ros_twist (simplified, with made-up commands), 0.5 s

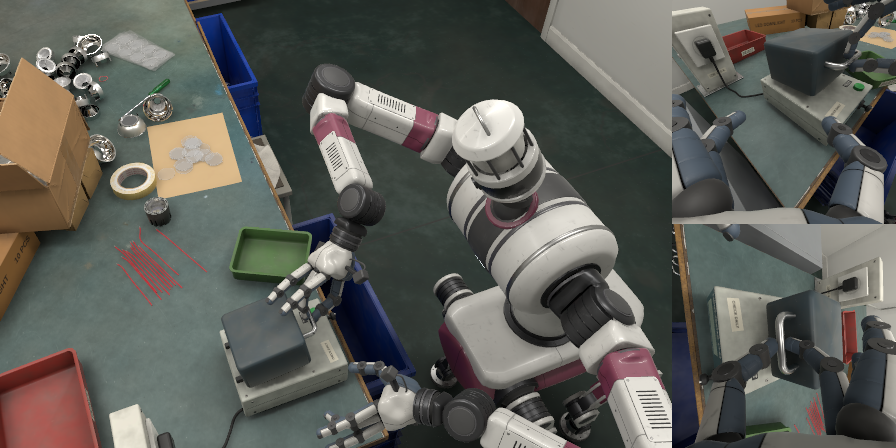R 670 -4 938, 63 43 -65, 72 0 69, 5, tips 0 -15 145, 23 89 139, 0 8 147, -23 89 139. L 667 166 921, 67 -64 -37, -72 -69 -11, 90, tips 0 55 145, 23 -102 129, 0 -53 147, -23 -102 129. Camera 867 624 1975, -24 -60 -76, -93 37 0

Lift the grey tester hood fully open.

right_twist: {linear: {x: 0.110, y: -0.001, z: 0.134}, angular: {x: -0.01, y: 0.10, z: -0.01}}
right_gripper: {position: 0.000}
right_thumb: {thumb_x: 0.000, thumb_y: 0.000, thumb_z: 0.000}
right_index: {index_x: 0.000, index_y: -0.013, index_z: 0.008}
right_middle: {middle_x: 0.000, middle_y: 0.000, middle_z: 0.000}
right_ring: {ring_x: 0.000, ring_y: -0.013, ring_z: 0.008}
left_twist: {linear: {x: 0.000, y: 0.000, z: 0.000}, angular: {x: 0.00, y: 0.00, z: 0.00}}
left_gripper: {position: 0.090}
left_thumb: {thumb_x: 0.000, thumb_y: 0.000, thumb_z: 0.000}
left_index: {index_x: 0.000, index_y: 0.000, index_z: 0.000}
left_middle: {middle_x: 0.000, middle_y: 0.000, middle_z: 0.000}
left_ring: {ring_x: 0.000, ring_y: 0.000, ring_z: 0.000}
